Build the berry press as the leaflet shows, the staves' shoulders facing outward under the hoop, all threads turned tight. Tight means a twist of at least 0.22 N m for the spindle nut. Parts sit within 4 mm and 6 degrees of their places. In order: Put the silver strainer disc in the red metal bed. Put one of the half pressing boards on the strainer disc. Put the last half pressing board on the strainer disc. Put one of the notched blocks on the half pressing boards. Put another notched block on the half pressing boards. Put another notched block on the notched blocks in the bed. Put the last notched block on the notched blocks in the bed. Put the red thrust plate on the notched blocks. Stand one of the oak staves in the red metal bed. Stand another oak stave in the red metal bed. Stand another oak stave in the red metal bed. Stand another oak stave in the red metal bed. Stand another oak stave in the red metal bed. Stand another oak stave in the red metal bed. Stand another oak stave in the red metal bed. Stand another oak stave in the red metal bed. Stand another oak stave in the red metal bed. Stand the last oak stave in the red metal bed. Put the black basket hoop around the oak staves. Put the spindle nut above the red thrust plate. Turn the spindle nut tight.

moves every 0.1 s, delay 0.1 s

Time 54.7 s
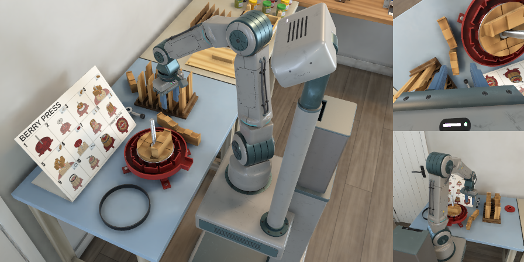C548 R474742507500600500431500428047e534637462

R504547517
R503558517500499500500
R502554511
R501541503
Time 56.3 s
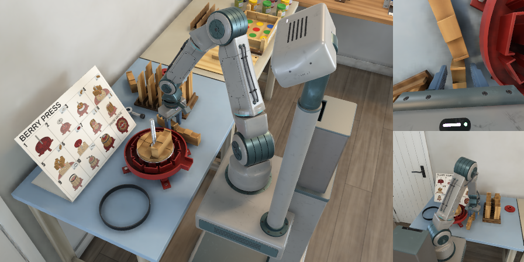C548 R475780514500600500433500426047e521650492

R500500500500500500460
hold
R500498500500501500500
R500488500500502500500
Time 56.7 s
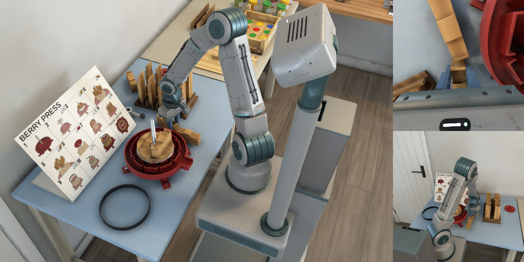C548 R475780514500600500433500426027e521650492

R498474499500505500500
R490458497501513499500
R480449494501521499500
R464452488501527499500
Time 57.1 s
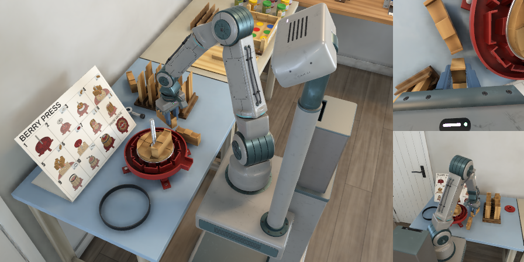C548 R472768513500600501424501435027e525646486

R452462482501530498500
R446471474500532498500
R449476465500534498500
R462477453500534498500
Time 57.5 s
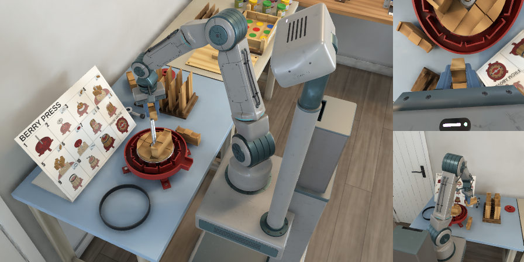C548 R453753504503600501404503473027e520644477

R475478444501534498500
R488480439500532499500
R497485441500529499500
R506495453499523499500
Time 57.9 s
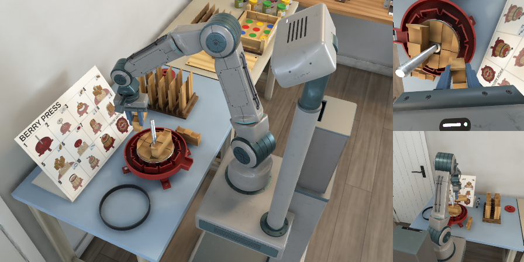C548 R445745481505600499402505518027e516642468

R513505467499517498500
R513513482499512499500
R508515492500508499500
R504511498
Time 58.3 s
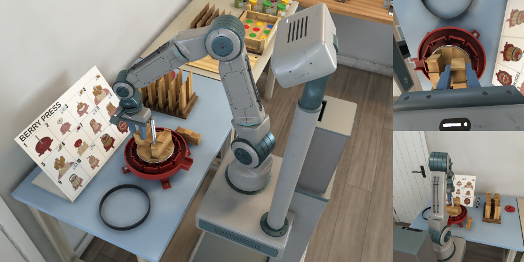C548 R449747469506600497409507540027e518640461

R501505500500501500500
hold
hold
R500506501
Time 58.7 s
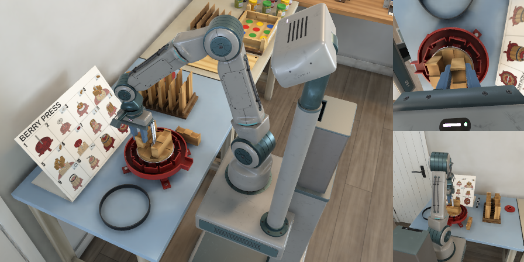C548 R449749468506600497410507542027e517641462

R500512500499499499500
R500514500
R500511500
R501507500
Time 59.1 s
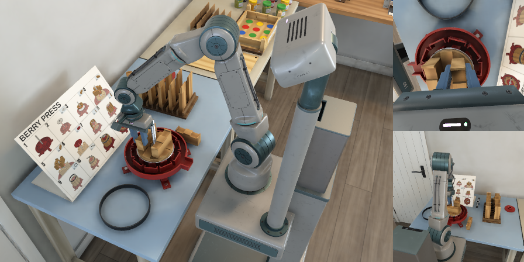C548 R449754469507600496409508541027e515642464

R500504500
R499502501500500501500
R499501501501500502500
R500502500502500505500
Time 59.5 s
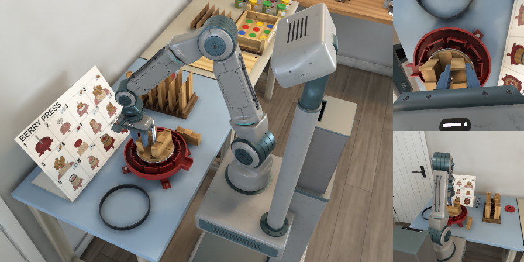C548 R449755469507600496409508541027e514642464

R501503499503500507500
R502501499502500505500
hold
hold
